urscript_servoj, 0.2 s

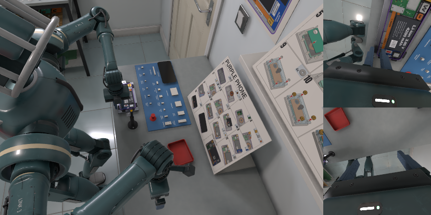R joints -13 124 21 119 -58 78 -144, 359 -320 281, 0 0 -100, 0 -100 0, 110. L joints 78 50 -108 134 -116 77 -2, 287 166 29, 1 1 -100, 100 -1 1, 18. Torso joints 392. Base. Camera 302 -531 1004, 16 55 -82, 97 -22 4
servoj([-0.2294, 2.1716, 0.3668, 2.0778, -1.0131, 1.3677, -2.5112]) # right
rq_move(0) # right
servoj([1.3614, 0.8668, -1.8894, 2.3315, -2.0174, 1.3371, -0.0412]) # left
rq_move(213) # left
set_torso([0.392])
set_base([0.000, 0.000, 0.0000])

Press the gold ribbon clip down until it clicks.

servoj([-0.2345, 2.1747, 0.3689, 2.0746, -1.0117, 1.3662, -2.5123]) # right
servoj([1.3406, 0.8612, -1.8995, 2.3128, -2.0414, 1.3224, -0.0436]) # left
set_base([0.000, 0.000, -0.0002])
